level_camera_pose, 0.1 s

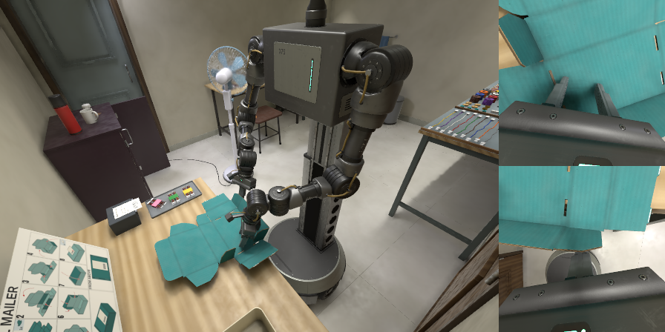R -101 771 774, -22 93 -28, -78 0 63, 0. L -91 767 547, -35 94 -1, -3 0 100, 50. Base. Camera 1584, -5 60 80, 100 8 0
R475693444478593472422500563000 L477692387465594499497500600050 B500500500

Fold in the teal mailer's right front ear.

R468689442478594473423500564000 L477693387466594499497500600050
